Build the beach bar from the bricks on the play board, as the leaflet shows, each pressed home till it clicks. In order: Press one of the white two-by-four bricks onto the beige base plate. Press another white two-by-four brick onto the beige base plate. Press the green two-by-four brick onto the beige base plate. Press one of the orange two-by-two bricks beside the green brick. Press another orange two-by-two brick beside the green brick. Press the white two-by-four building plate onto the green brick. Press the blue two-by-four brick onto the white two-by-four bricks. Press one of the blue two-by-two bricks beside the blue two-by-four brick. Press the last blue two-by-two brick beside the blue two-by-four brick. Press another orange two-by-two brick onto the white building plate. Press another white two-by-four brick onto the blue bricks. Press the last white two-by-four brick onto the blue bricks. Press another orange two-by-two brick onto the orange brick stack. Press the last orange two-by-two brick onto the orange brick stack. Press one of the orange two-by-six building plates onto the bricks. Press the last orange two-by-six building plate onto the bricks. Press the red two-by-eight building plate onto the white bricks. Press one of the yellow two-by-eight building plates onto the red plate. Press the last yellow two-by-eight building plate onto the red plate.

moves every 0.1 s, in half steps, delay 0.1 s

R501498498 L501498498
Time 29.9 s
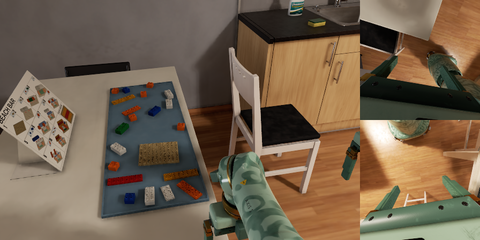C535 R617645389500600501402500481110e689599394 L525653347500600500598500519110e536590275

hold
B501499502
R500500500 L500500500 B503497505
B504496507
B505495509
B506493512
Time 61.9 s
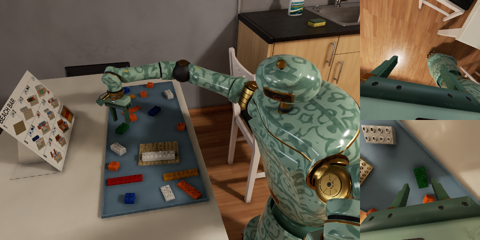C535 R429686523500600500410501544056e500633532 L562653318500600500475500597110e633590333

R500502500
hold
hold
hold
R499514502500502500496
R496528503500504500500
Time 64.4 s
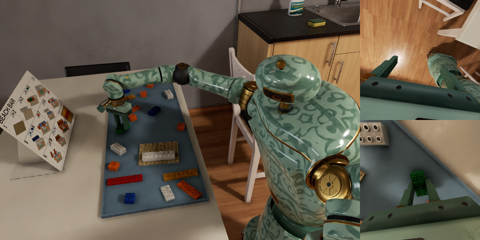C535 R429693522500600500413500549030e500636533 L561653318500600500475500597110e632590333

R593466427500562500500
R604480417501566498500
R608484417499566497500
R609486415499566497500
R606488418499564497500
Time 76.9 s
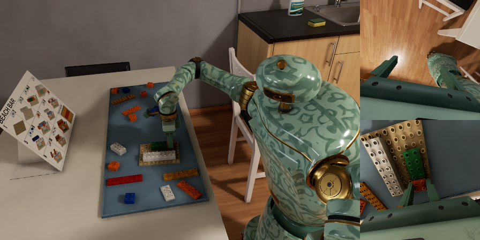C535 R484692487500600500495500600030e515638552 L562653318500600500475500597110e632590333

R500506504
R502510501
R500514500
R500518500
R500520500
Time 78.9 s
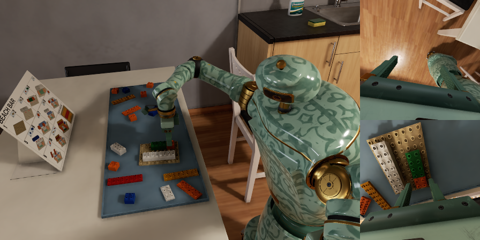C535 R482686486500600500497500600051e515637551 L562653318500600500475500597110e632590333

R399476447500520500500
R391488441500522500500
R389492440499524502500
R388496442501524503500
R388498442501522503500
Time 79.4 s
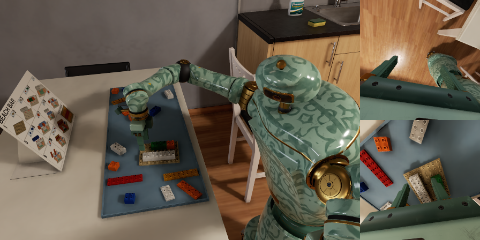C535 R459681475501600500514500599056e500633533 L562653318500600500475500597110e632590333

R390500443501522503500
R402510449499520502500
R420524458498518504500
R448532475500512504500
R475536488501508503500
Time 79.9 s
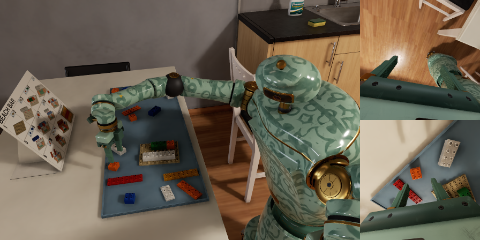C535 R431684461501600500533500594056e490633504 L561653318500600500475500597110e632590333

R492528498
hold
hold
hold
hold
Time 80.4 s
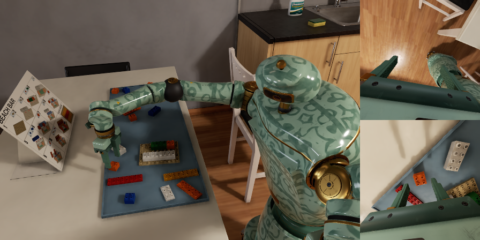C535 R430688460501600500536500593056e490636500 L562653318500600500475500597110e632590333

R500502500499500502496
R499514502499496502500
R498528504500492500500
R501532503
R502524501500496500500
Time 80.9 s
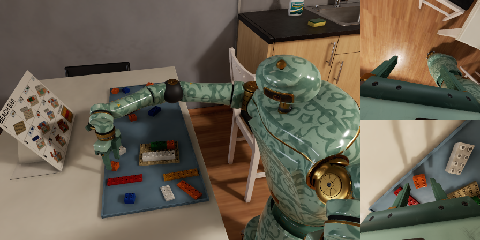C535 R429692460500600500532500595052e489638500 L562653318500600500475500597110e632590333

R502510501
hold
R500500500
R500500500500500500460
R502500501500500500460
R502498501500500500460
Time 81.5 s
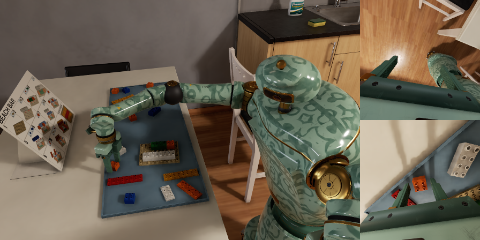C535 R429695460500600500531500595044e489640500 L562653318500600500475500597110e632590333

R500498500500500500490
R500498500500500500490
R502498501500500500490
hold
hold
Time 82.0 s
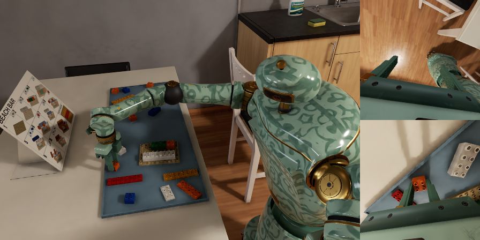C535 R429695460500600500531500595030e489640500 L562653318500600500475500597110e632590333

hold
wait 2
R515470511500494500500
R533444529500486500500
R560440555499476502500
R585456576500470500500
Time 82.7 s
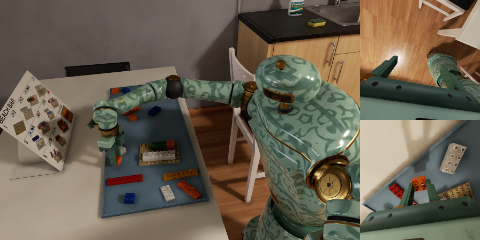C535 R433688464499600500525500597030e490636506 L562653318500600500475500597110e632590333

R597470589501468498500
R598482587500468496500
R582506570500472496500
R559526553501478498500
R533538529501486498500
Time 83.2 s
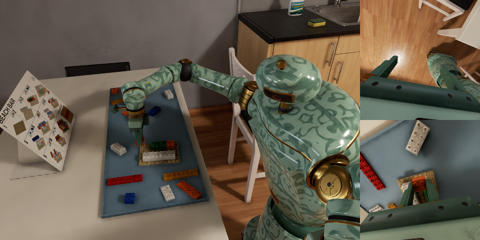C535 R456684483499600500499500600030e502633536 L562653318500600500475500597110e632590333

R515536511
R504522502
hold
hold
hold
hold
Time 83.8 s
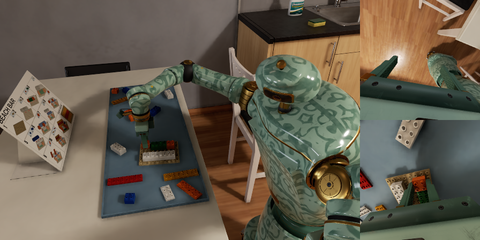C535 R458690486500600500494500600030e505637541 L562653318500600500475500597110e632590333

R502500501
R505504503
R508508502
R506508501
R504510502
R502510501
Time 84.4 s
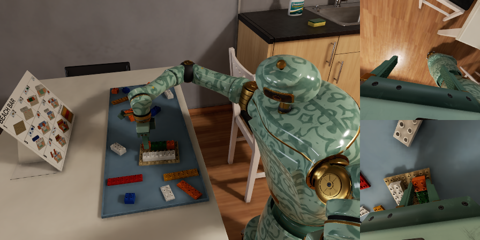C535 R459692486500600500495500600030e506637541 L562653318500600500475500597110e632590333

R500510500
R500498500
hold
hold
hold
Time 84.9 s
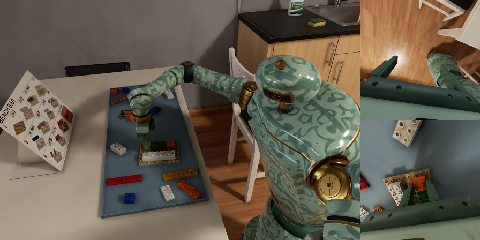C535 R459692486500600500495500600030e506637542 L561653318500600500475500597110e632590333

hold
R502500501
hold
R503498499
R503498499
R504500500
hold
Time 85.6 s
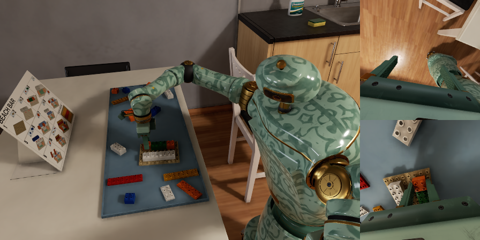C535 R459692486500600500494500600030e506638542 L562653318500600500475500597110e632590333

R504502500
hold
R501500498
R498500499
R498500504
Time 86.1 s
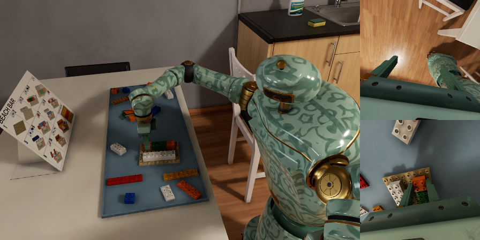C535 R460692486500600500494500600030e506638542 L562653318500600500475500597110e632590333

R500502504
R501506503
R503512499
R503516499
R503520499
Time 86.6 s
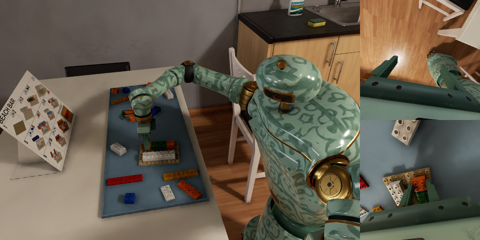C535 R460693486499600500495500600030e506638542 L562653318500600500475500597110e632590333

R503520499
R500500500500500500500
hold
hold
hold
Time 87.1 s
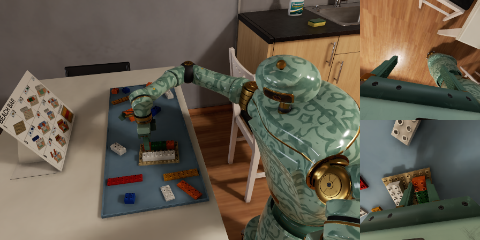C535 R460693486499600500495500600030e506638542 L562653318500600500475500597110e632590333

hold
hold
R503500499500500500514
hold
hold
hold
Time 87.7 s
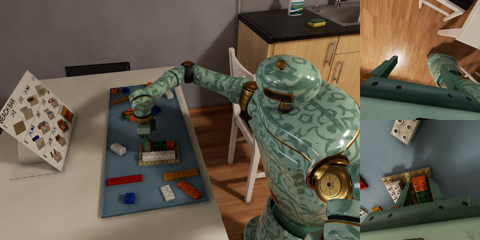C535 R460693486499600500495500600044e506638542 L562653318500600500475500597110e632590333

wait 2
R500496500
R503470493500506500500
R508440484500516500507
R521438450500536500500
R535458413501556498505
R544480386501566498500
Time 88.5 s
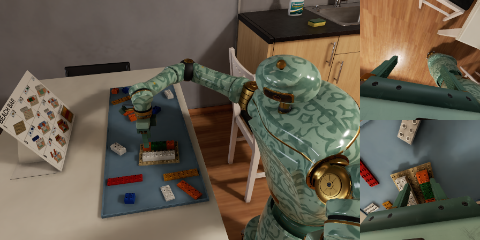C535 R462684482499600500507500600051e505635540 L562653318500600500475500597110e632590333

R547490378500568500500
R549494379500568500500
R548494381500568500500
R547496383500568500500
R547498383498566499500
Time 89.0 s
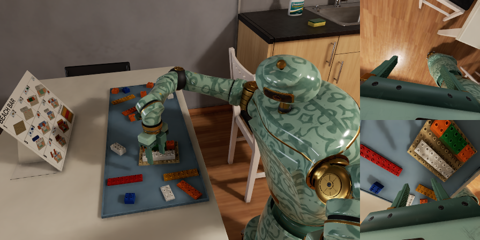C535 R473681451499600501563500578056e494635519 L562653318500600500475500597110e632590333

R542508394498562499500
R535520413500554500500
R522532444500538500500
R510536474497520501500
R502528496497508501500
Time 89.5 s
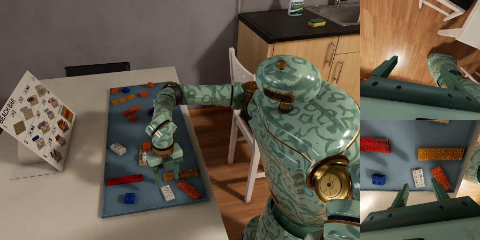C535 R482685426500600501592500538056e489641497 L562653318500600500475500597110e632590333

hold
hold
R500498500
hold
hold
R497520496500500500496
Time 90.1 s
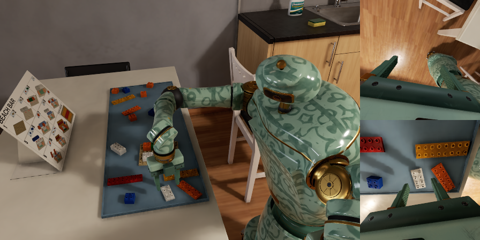C535 R482688426500600500594500535056e489644497 L562653318500600500475500597110e632590333

R494540495
R495544496
R500532500
R502516501
hold
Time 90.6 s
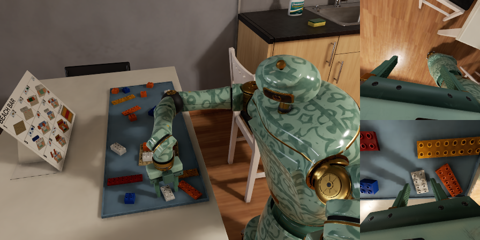C535 R481696425500600500594500535052e489648496 L561653318500600500475500597110e632590333

hold
R502498501500500500460
R502498501500500500460
R502500501500500500462
R500500500
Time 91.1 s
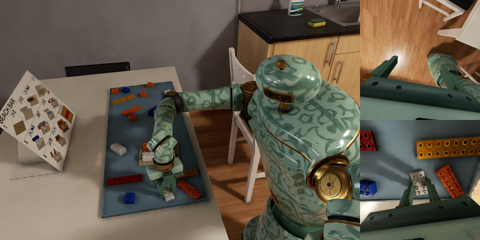C535 R482697425500600500594500535031e489649496 L562653318500600500475500597110e632590333

hold
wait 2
R499470515500488500500
R494442535500472500500
R489440570500454500500
R485460601500440500500
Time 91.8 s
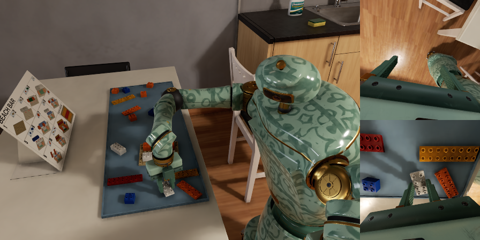C535 R481691428500600500590500543031e489645499 L561653318500600500475500597110e632590333

R481474619500434500500
R479478623501434498500
R480480621501434498500
R480482621500432500500
R481484624500432500500
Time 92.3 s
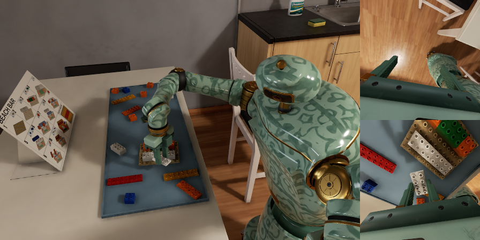C535 R476684456500600499553501585031e496637526 L562653318500600500475500597110e632590333

R481488619503436499500
R484502603502442501500
R487516583500452500500
R491528551500468500500
R497532521502484501500
